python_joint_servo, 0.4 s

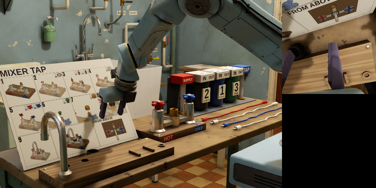R joints -67 53 -57 106 51 38 158, 567 241 96, 37 -5 -93, -14 -99 0, 56. Torso joints 536. Base. Camera -324 1041 399, 69 -69 -20, -71 -71 0
arm.servo_j([-1.167, 0.933, -0.993, 1.843, 0.899, 0.666, 2.753])
arm.gripper.move(0.056)
torso.move(0.536)
base.move(0.000, 0.000, 0.000)

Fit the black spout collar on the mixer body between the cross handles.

arm.servo_j([-1.293, 1.082, -0.974, 1.799, 1.121, 0.524, 2.787])
